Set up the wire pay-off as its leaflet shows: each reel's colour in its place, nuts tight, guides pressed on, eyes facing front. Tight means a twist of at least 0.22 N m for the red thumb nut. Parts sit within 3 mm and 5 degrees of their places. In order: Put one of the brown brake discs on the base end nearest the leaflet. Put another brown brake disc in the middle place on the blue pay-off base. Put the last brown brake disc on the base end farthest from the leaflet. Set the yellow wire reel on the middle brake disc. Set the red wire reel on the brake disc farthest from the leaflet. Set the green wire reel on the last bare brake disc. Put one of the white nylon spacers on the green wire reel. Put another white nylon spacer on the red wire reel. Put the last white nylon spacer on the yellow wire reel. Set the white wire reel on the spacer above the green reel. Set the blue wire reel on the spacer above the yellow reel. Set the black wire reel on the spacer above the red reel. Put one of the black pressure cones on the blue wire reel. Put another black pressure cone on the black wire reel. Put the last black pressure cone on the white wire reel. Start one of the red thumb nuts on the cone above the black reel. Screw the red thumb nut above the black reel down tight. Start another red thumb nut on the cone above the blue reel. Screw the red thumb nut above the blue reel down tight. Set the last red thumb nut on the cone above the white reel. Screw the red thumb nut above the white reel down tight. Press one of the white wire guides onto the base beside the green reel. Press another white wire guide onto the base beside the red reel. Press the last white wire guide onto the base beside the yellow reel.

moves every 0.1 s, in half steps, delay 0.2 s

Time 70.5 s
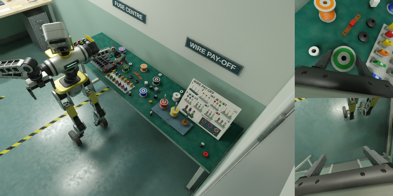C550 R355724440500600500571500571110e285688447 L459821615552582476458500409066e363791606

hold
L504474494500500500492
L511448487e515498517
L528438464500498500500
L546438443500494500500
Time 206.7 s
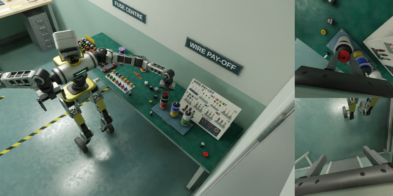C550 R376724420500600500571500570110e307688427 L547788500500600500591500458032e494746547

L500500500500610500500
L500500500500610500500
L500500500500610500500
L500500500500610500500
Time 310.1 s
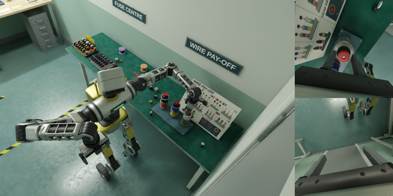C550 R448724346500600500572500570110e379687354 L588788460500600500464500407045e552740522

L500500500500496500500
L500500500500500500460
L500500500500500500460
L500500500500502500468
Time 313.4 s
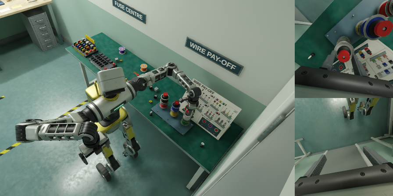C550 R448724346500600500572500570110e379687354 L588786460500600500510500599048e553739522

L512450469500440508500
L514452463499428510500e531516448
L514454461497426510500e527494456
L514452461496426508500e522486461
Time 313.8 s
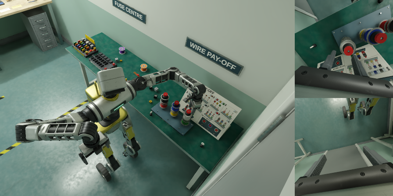C550 R448724346500600500572500570110e379687354 L590775454494600498471500596041e558745513

L514454461494428508500e518478469
L517454459494428508500e513470477
L517456459492426507500e514472475
L519464459490426505500e509484481
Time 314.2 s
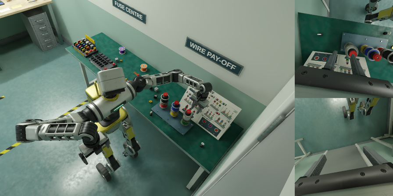C550 R448724346500600500572500570110e379687354 L593765445491599490426500567040e562740506

L518476461490426503500e507490484
L520490461490426501500
L520502461490426501500
L520516461490426501500
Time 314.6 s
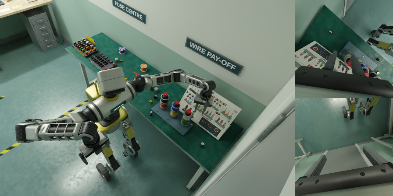C550 R448724346500600500572500570110e379687354 L597759436496598479402500518040e564737502

L522528463490426499500
L524544465490426495500
L524558465490426495500
L524570467490426495500
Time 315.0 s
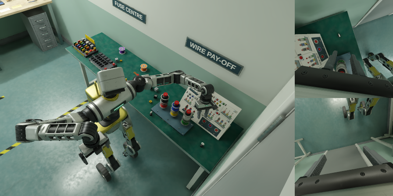C550 R448724346500600500572500570110e379687354 L602765428510596474407500464040e564740501

L524582467490426493500
L524588469493428492500
L524592469495428492500
L524592471495426490500
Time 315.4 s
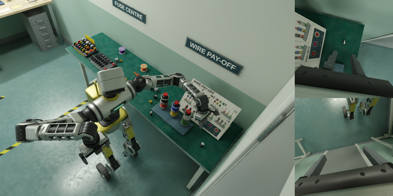C550 R448724346500600500572500570110e379687354 L607782421528594478438500421040e564746498

L524592473497426490500
L522590473497426490500
L520586475499428490500
L515570481501442490500e496532430
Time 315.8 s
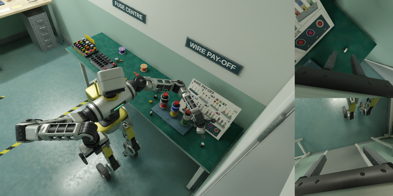C550 R448724346500600500572500570110e379687354 L612802415542591495488500401040e565755486

L511550487500458494500e495520446
L506526494500478496500e498508470
hold
hold
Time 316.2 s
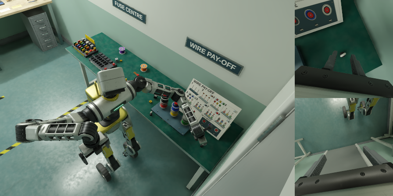C550 R448724346500600500572500570110e379687354 L614813412546588510520500402040e564760474

hold
hold
hold
L502514500500498500500
L504528500498496500500
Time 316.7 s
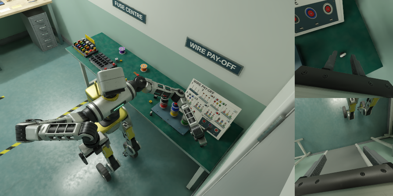C550 R448724346500600500572500570110e379687354 L614813412546588510520500402040e564760474

L504538500
L502538500
L500536498
L498536498
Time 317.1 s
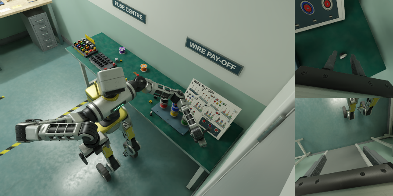C550 R448724346500600500572500570110e379687354 L615820412546588510522500402040e563762473

L500534500
L500530500
L500518502
hold
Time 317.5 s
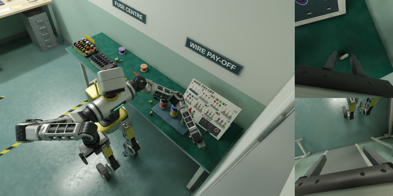C550 R448724346500600500572500570110e379687354 L615827412546588510522499402040e562765472

hold
L500500500500500500460
hold
hold
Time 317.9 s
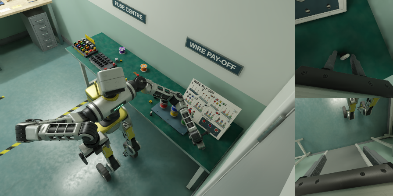C550 R448724346500600500572500570110e379687354 L615828412546588510522499402033e562765472

hold
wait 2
L492476505502502500500
L477454517
L452458537500504500500
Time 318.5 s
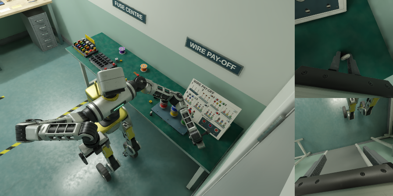C550 R448724346500600500572500570110e379687354 L614827413546588510521500402021e562765473

L426480558500506502500
L414490567502506502500
L410490568502506500500
L410492567500506500500
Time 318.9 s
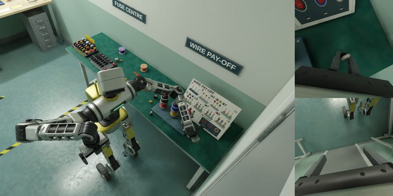C550 R448724346500600500572500570110e379687354 L600820423546588508517500402021e562762489

L412492567500506502500
L412492567500506502500
L416492565502508500500
L431494554502506500500
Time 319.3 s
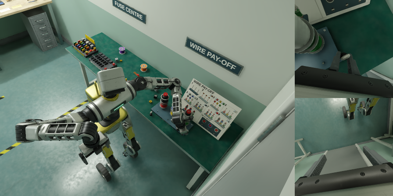C550 R448724346500600500572500570110e379687354 L579818439547588505512500401021e559757505

L449496539500504502500
L473500520
hold
hold
